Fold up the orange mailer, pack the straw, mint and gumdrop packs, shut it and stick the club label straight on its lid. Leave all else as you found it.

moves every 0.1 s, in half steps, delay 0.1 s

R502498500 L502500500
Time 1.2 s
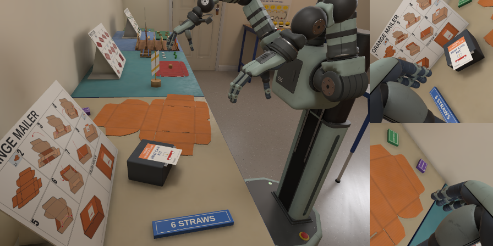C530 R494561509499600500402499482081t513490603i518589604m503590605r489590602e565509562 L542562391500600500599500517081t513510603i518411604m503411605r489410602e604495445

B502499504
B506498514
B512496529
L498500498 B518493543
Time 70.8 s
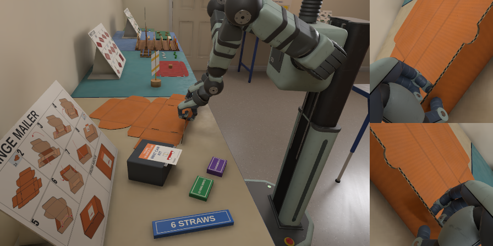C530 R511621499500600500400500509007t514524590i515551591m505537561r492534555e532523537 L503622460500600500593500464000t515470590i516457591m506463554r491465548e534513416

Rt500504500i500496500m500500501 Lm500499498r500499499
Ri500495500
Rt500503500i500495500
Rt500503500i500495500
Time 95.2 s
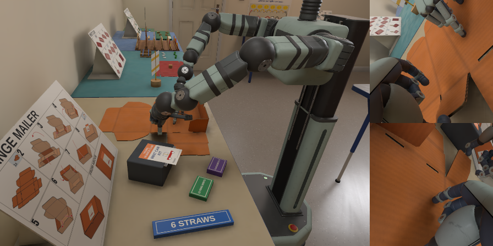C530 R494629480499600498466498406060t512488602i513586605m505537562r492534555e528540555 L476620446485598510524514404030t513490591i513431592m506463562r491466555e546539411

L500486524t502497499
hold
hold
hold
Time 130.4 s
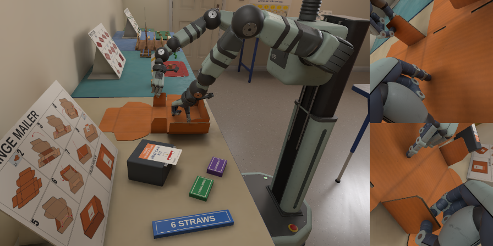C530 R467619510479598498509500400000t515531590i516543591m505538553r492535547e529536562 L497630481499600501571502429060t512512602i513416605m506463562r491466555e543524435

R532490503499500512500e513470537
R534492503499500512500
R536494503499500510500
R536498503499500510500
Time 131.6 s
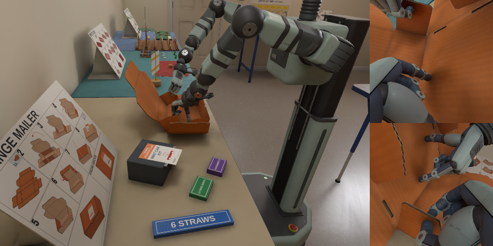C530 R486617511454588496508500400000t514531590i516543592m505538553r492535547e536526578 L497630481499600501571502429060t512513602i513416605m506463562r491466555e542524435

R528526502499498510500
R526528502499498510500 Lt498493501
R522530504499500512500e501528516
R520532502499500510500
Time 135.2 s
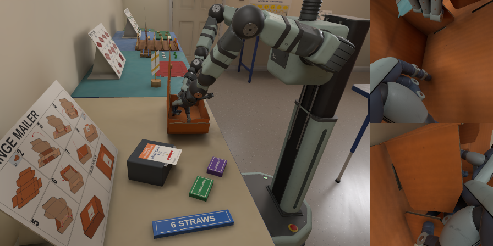C530 R493625512442581494509499400000t512531590i516542591m505538552r492535547e536532581 L497630481499600501571502429060t512513602i513416605m506463562r491466555e542524435

hold
Li501509502
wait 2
Lt499492501
R504520502504500500500t505519489i504483486m500499501r500501500 L505500494
R504518500505502506500t506523484i505480481 L505456494t499493501
R504518500507504513500t506524484i505479481 L510414499502500502500t500498501i500507501
R504518500507506515500 L524392502504500504500t501503501i500493499e542412478
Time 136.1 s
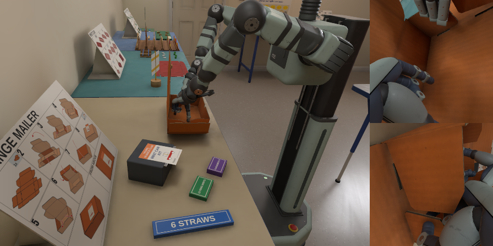C530 R493625512437578497507502400000t512531590i516542591m505538552r492536547e536532581 L498621480499600501571502429050t512506603i514425607m506463562r491466555e546516434

R502518500507506515500t506524483i505479481m500500501 L552414501506498505500t501504500i499488497
R502516498507504515500 L580446499509498507500i500489497
R502516500505502510500 L591488498509496509500
R500516500504502504500 L580530499507496509500t500501500i500497499
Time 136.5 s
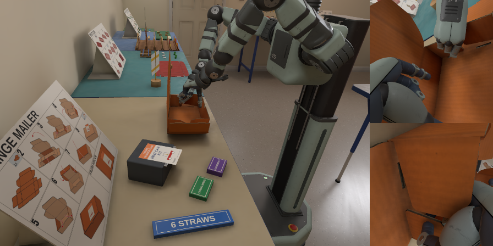C530 R492625512430571502503505400000t512531590i516542591m505538552r492536547e536534580 L513609480493600506572509431059t513510603i513412604m506463562r491466555e553504428

L542548498
L490544495
R502516500502498504500 L468528495
R502514500501498516500 L480514496500500500500
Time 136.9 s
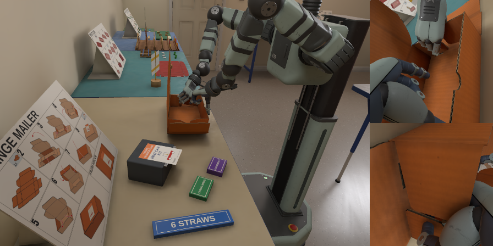C530 R492625512428570502503505400000t512531590i516542591m505538552r492536547e535535580 L515617480491599508572512432062t513511603i513411604m506463562r491466555e549511427

R502514500500500522500
R502514500500500524500
R502512502500500520500 L509480493
R502512502 L524446480t499498500
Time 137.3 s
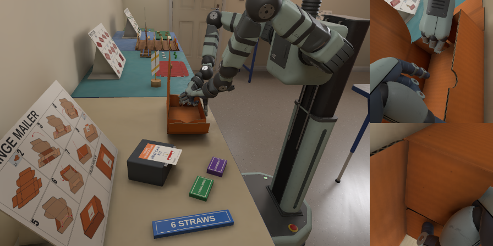C530 R492625512418557501502504400000t512531590i516542591m505538552r492536547e535541581 L515616479491599508573512432061t513511603i513411604m506463562r491466555e550510426

L527418466502502500500t500499500
R502512502502500502500 L516406455504506500500
L499418448506516503500t500501500
L485444444508528505500
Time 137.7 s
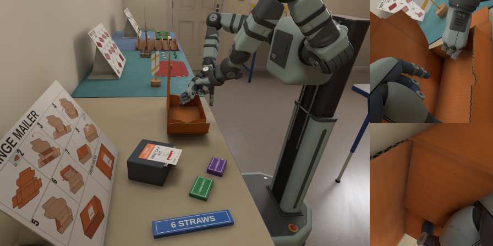C530 R492625512418557501502504400000t512531591i516542591m505538552r492536547e535542581 L518598470490599511569515429060t513510603i513411604m506463562r491466555e564497415

L479468444510534505500
L477484446512536505500
L478492450512536505500
L478494450512536505500
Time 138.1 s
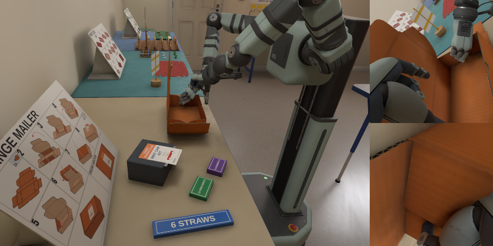C530 R492625512418557501502504400000t512531591i516542591m505538552r492536547e535541581 L513593459491597522547524415061t513511603i513411604m506463562r491466555e568502403

L478492450512536505500
L478492452512536505500
L480494452512536505500
L480492452513536507500
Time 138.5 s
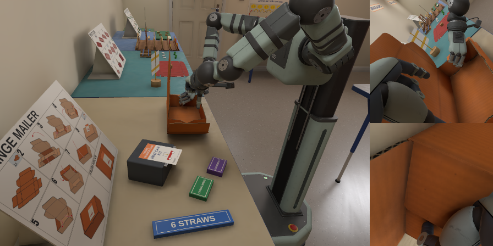C530 R492625512418557501502504400000t512531591i516542591m505538552r492536547e535541581 L508591449494594532521533408061t513511603i513411604m506463562r491466555e566511396

L483494460510528505500
L494498481504514502500
hold
hold
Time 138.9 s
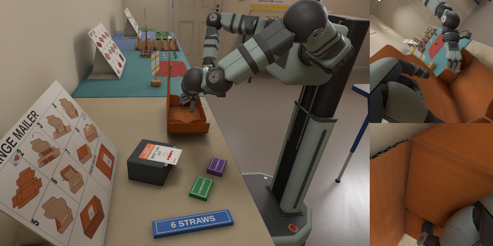C530 R492625511418557501502504400000t512531591i516542591m505538552r492536547e535541581 L506590444496593537508538408061t513511603i513411604m506463562r491466555e564517394

hold
L500500500
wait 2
Li501500500m499500506r500501502
Li502499500m499497521r500501516
Li504499500m498476537r499487537
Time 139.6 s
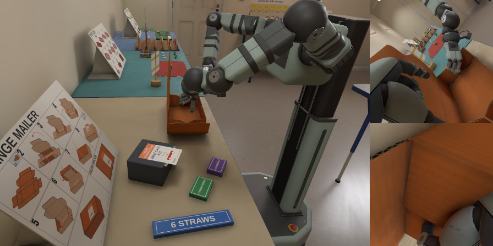C530 R492625511418557501502504400000t512531591i516542591m505538552r492536547e535541581 L506590444496593537508537408060t513511603i514411604m505463566r491467557e564517394

Lm498456534r498460544
Lm499458520r499449529
Lm501473505r499461509
Lm501485500r500479499
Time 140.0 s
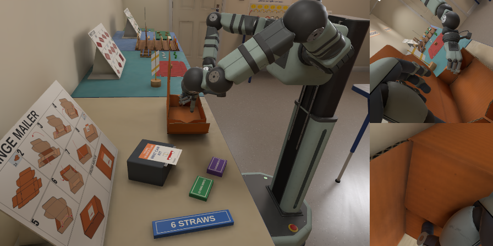C530 R492625511418557501502504400000t512531591i516542591m505538552r492536547e535541581 L506590444496593537508537408081t513510603i517410604m503421606r490425604e564517394

Lr500490498
L503502494t500498501i500503502m500498500r500497499
L504504474504500500500
L506508456506500501500i500505502m500502500
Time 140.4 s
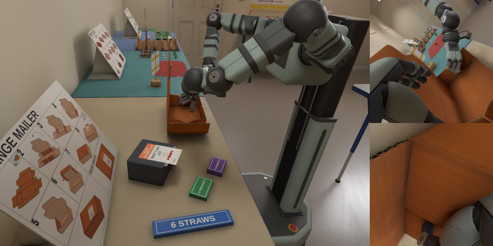C530 R492625511418557501502504400000t512531591i516542591m505538552r492536547e535541581 L506590443496593537508538408081t513510604i517411604m504412605r490412602e565519393

L504508448506500501500t500498501i500501501m499500500r500503500
L504508448506500501500t500489502i500504501m500503500r500505500
L506508448508500501500t500498501i500499500m500502500r500501500
L506508448508500501500t500498500i501501499m500505500r500502500
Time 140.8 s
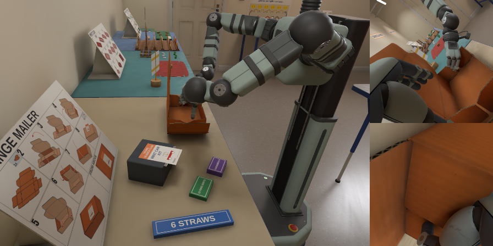C530 R492625511418557501502504400000t512531591i516542591m505538552r492536547e535541581 L507592432496591542508542410075t513504605i517418606m503414605r490416602e568526387

L506508448506500501500t500500499i501499499m500505500r500504500
L506510450506500501500i500502499m500505500
L506512452506502501500t500498499i500503498m500505500r500504500
R502510502 L506518456506502501500t500498499i500503498m500505500r500504500
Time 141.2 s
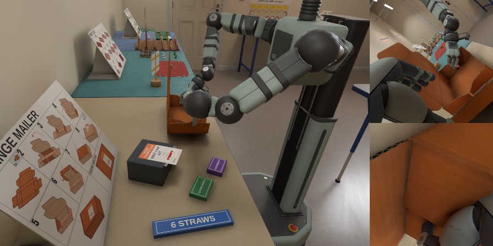C530 R492625511418557501502504400000t512531591i516542591m505538552r492536547e535541581 L508594421496588547507547412069t513502605i517422607m503420605r490419602e571535382

R500506502 L503528466506500501500t500496500i500495499m500505500r500504500
R500502502 L504540476508498501500t500494500i500489499m500505500r500504500
R500496504 L503554490508500501500t500494500m500504500r500505500
R498494504500502502500 L502566502508500501500t500495500m500505500r500505500
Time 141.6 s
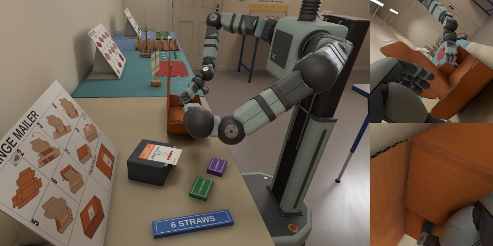C530 R492625511418557501502505400000t512531591i516542591m505538552r492536547e535541581 L508601414495585552507552415064t513497604i518415606m503426605r490424602e572548381

R498494502 L501570516508500501500t500495500m500504500r500505500
L501560532508500501500t500490500i500505502r500499500
L497530558t499500500i500499500r499500500
L494496574t499499500i500502500m500501500r500502500
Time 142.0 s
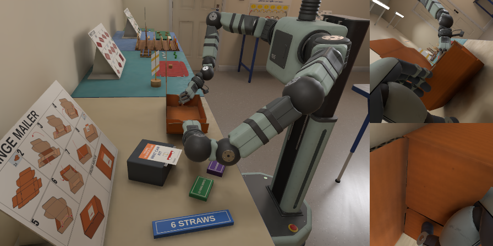C530 R492624511418557502501505400000t512531591i516542591m505538552r492536547e535540581 L508615419496582557506557418053t513489605i517416606m503430605r490428602e569558384

L496470574i500504500m500501500
L498462568t500499500i500508500
L496464566i500509500r500501500
R502504502 L496472568i500509499
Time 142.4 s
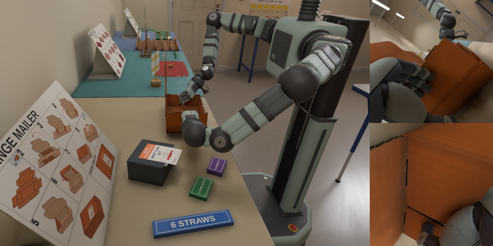C530 R492624512418557502501505400000t512531591i516542591m505538552r492536547e535540581 L507609434495582557506557418050t512490605i517423606m503431605r490430602e565546386

R504512502 L496482568t501492499i500501500m500503499e485474515
R504518502 L494494564t502475495i500508500m500508498
L494504564498500500500t500502500i500499500m500499500
L495514560496500500500t499511501i500500499m500495501r500498500
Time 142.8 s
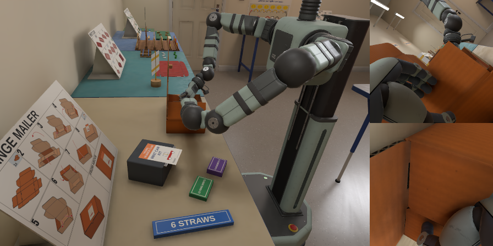C530 R492625511418557502501504400000t512531591i516542591m505538552r492536547e535541581 L506606448495582557507557418029t514476603i517432606m503436604r490431602e561541390

L496526548490500501500
R502510504 L497534536484500505500t500504500i500501500m500501500r500502500
R500502504e501506506 L500534522475498510500t500503500i501497500m500498500r500499500
R500496504 L501528514469498513500t500501500i500499500r500500499
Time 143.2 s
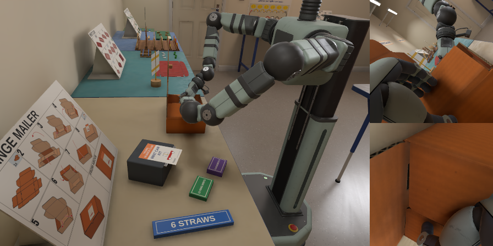C530 R492625511418557502501505400000t512531591i516542591m505538552r492536547e535541581 L505612456493587549505550413045t512490604i517432605m504432605r490430602e556537395

R500494504 L501520510469498513500r500499500
R500496502 L501516506469496511500t500499500i500502500m500501500r500501500
L501516506469496511500m500502500
L499518506469496511500i500501500r500502500
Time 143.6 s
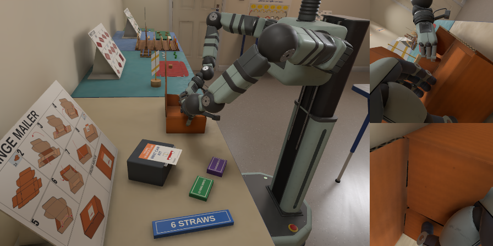C530 R492624512418557502501505400000t512531591i516542591m505538552r492536547e536541582 L505617457484594528504529404048t512490604i518430605m503430605r490430602e554527402

L497522508471496512500t500496500i500502500m500501500r500504500
L497524506473494514500t501492499i500505500m500501500r500505500
L498524502477494514500
L498522500479496512500t500494499i500505500m500502500r500504500
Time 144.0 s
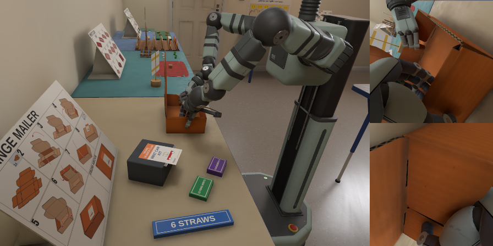C530 R492624512418557502501505400000t512531591i516542591m505538552r492536547e536541582 L504622458473596508506510401041t513485604i518432605m503431605r490434602e551522409

L496522498481496510500t500496500i500504500m500503500r500503500
L496520498485496509500t500496500i500504500m500503500r500503500
R502502500 L500512498494498505500t500497500i500505500m500503500r500503500
L502504496t500497500m500503500r500503500
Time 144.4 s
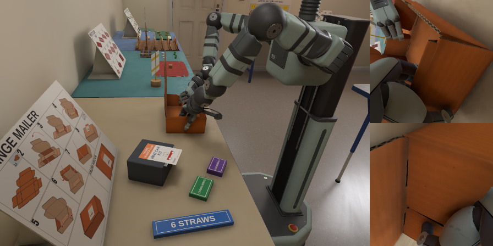C530 R492624512418557502501505400000t512531591i516542591m505538552r492536547e536541582 L502626457466594496508498400033t513480604i518436605m504434605r490438602e549521413

R502504498 L503502494502500500500t500496500i500505500m500503500r500503500
L503502492504500500500t500495500i500505500m500503500
R504504500 Lt500494499i500507499m500503499r500502500
L501502492502500500500t500494499i500509499m500504500
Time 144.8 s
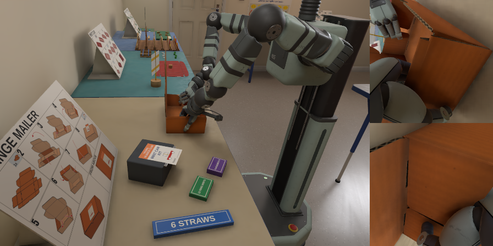C530 R492624512418557502501504400000t512531591i516542591m505538552r492536547e536541582 L503626456466594497508500400027t513477604i518437605m504437605r490441602e550522412

L501500492502502500500t501493498i500510498m500504499r500503499
L503500492504502500500t501492498i500510498m500504499r500503499
L503500492508502501500t501491498i499511498m500504499r500503499
L503498490512504501500t501490497i499511498m500504499
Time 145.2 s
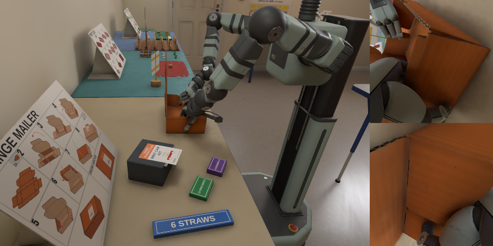C530 R492624512418557502501504400000t512531591i516542591m505538552r492536547e536541582 L503627456466594500507503400023t513474603i518439605m504439605r489442602e550523410

L501496488512504501500t501490497i499512498m500505499
L501496490512504501500t501489497i500513497m500505499r500503499
L501496492514504501500t502488497i500513497m500506499
L503494494514504503500t502487496i500514497
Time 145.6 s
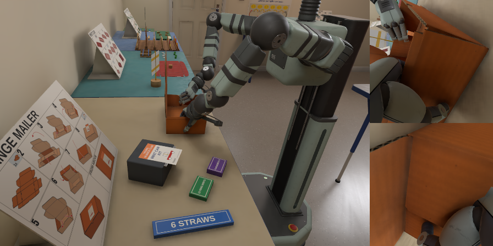C530 R492624511418557501501504400000t512531591i516542591m505538553r492536547e536541582 L503626454466593510504512401019t513472603i518440606m503441605r489442602e551527406

L503494494514506503500t502486495i499515496m500507498r501503499
L501494494512504501500t502485495i499516496m500507498r501504499
L500496496508502501500t502484494i499516495m500508498
hold
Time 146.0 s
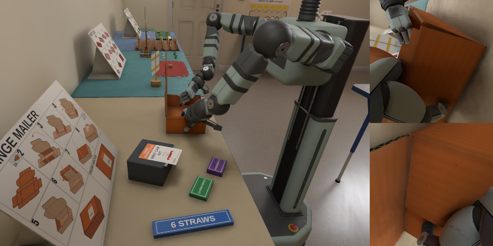C530 R492624511418557501501504400000t512531591i516542591m505538553r492536547e536541582 L503626454465592519501520402017t513471603i518441606m503442605r490443602e552530403

Lt502482493i500517494m500508497
hold
Lt503480492i499518494m501509497r500504499
hold
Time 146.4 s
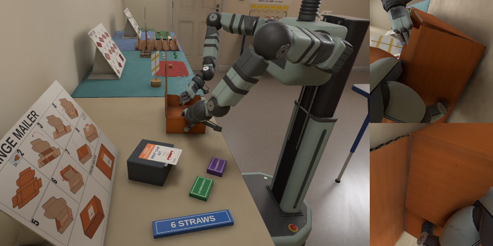C530 R492624511418557501501504400000t512531591i516542591m505538553r492536547e536541582 L503626454465592519500521402015t513470603i518443605m503443605r490443602e553530402

Lt503479491i499519494r500504499
hold
L500498502498498504500t504478489i499519493m500509496r500505499
L500500504491496509500
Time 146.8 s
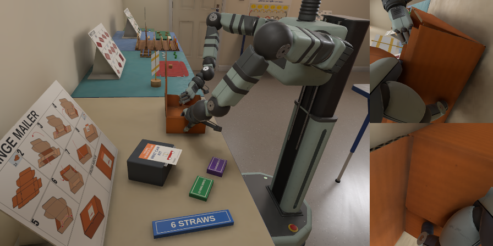C530 R492624511418557501501504400000t512531591i516542591m505538553r492536547e536541582 L503626453465592519500520402012t513469602i518444605m504444605r490444601e552530403

L500502504489496511500t504477489i499519492m500509496r500505499
L499502506489496511500
L498502504489494511500t505476488i500519492m500509496r500506498
L498502504489494511500t504480490i500515494m500507497r500505499
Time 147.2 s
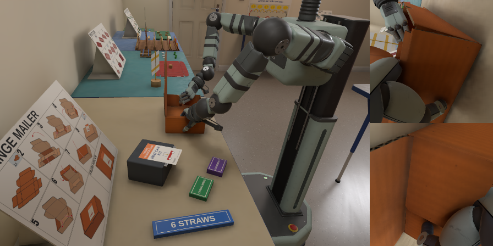C530 R492624511418557502501504400000t512531591i516542591m505538553r492536547e536541582 L502626454457590510502512401010t512468602i517446605m504445605r489445602e552527405

L500502504489496511500t501492497i500506498m500502499r500501500
L500504504489496511500t500499500i500500501m501500500r501500500
L500510502491496509500t500499500m501500500
L500516502494496505500t501506502i501501501m500501501
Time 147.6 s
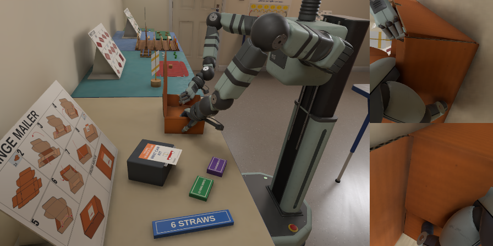C530 R492624512418557502501504400000t512531591i516542592m505538553r492536547e536541582 L501627454450587502505505400013t512471603i517445605m504445605r490445602e551526408

L502524500496496504500t501506502i501502500
L504528498496498504500m499502500r499500500e494524497
L505526494i501502499
L505524492496498500500t500501500i501500500m500499500r500499500
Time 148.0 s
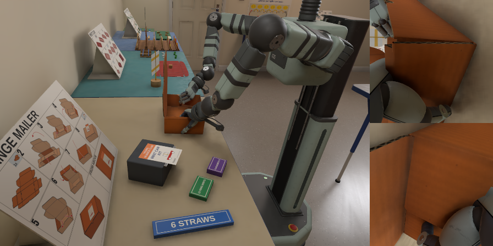C530 R492624512418557502501504400000t512531591i516542592m505538553r492536547e536541582 L501628456447585499507503400018t513477605i517446605m503446605r490446602e550527408

L505516494495498492500t500502500i501498500m500498500r500498500
L506506497495498484500t500500499i501499500r500499500
L508498503496498478500t500503500i501496500m500496500r500496500
L509490507496496478500t500500499i501498500m500499500r500499500
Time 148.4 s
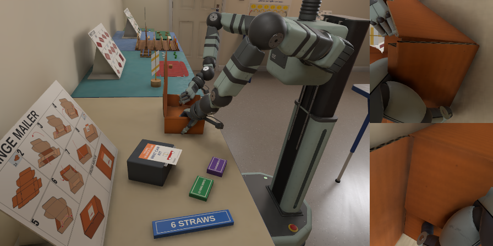C530 R492624512418557502501504400000t512531591i516542591m505538552r492536547e536541582 L501628455455589496508500400021t513478604i517445605m503444605r489444602e549524411

L508488503499498484500t500499500
L506492499503502490500t500495499i500502499
L505494494506504495500t502483495i499510497m500505498r500504500
L503496494508502497500t503472489i499517495m500509496r500505500
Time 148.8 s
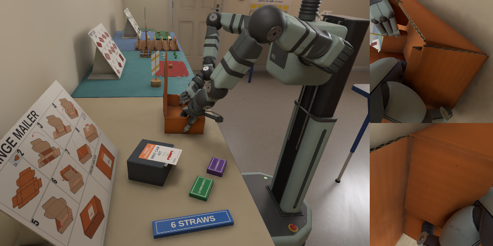C530 R492624512418557502501504400000t512531591i516542592m505538552r492536547e536541582 L502627456465593496508499400022t512477604i518442605m503442606r489443602e550522411

L503496494510502499500t504467483i499520492m500512495
L502496496512504501500t504473487i499517494r501505498
L502496496512506501500t504475488i499517494r501507498
L502496496512506501500t505473486i499519492m501510496
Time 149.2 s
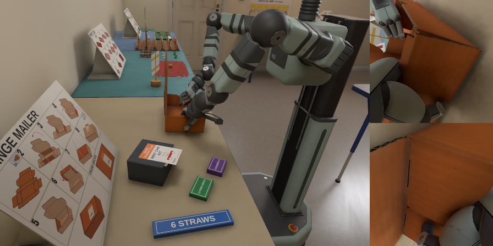C530 R492624512418557502501504400000t513531591i516542592m505538552r492536547e536541582 L503627454465594504506507400008t512468601i517447604m503447604r490446602e551525407

L503496494514504501500t506470483i499522490m501512495r500507498
L501496494514504501500t506470482r500508497
L502494496514504503500t506468481i500523489m501514494
L502494496514504503500t505469481r501508497
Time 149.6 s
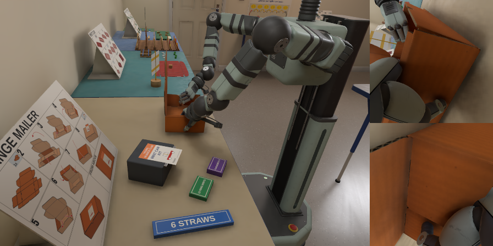C530 R492624512418557502501504400000t512531591i516542592m505538552r492536547e536541582 L503626454466593514502515401005t513466601i520449604m503448604r489447602e552529403

L502496496510504503500
hold
hold
hold
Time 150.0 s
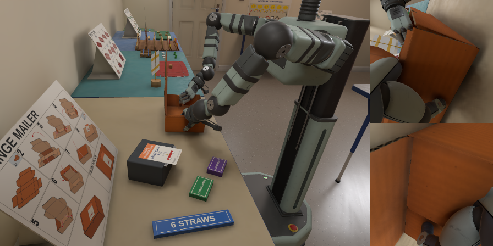C530 R492624512418557502501504400000t512531591i516542592m505538553r492536547e536541582 L503626454465592518500520402005t513467602i517449604m505449605r490448602e553530402

L500502502495496510500
L496506502488494519500
L496506504484494525500t505470482r500509496
L496508504484494525500
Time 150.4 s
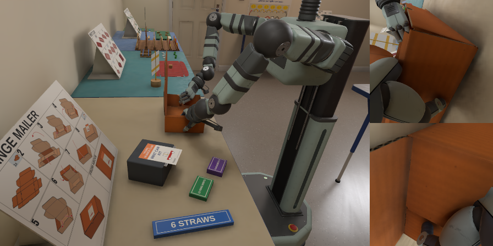C530 R492624511417556502501504400000t512531591i516542592m505538552r492536547e536541582 L502627453458590512502514401003t513465601i517450604m505449605r490448602e552528404

R502508502502500500500 L496514504486494519500t504473483
L498520500491494513500t503472483i499519490m499511494
L500524498495496510500t503474485i499516492m499509495r501507497
R500502500 L500532498495498508500t502477488i499513494m499507496r501506498
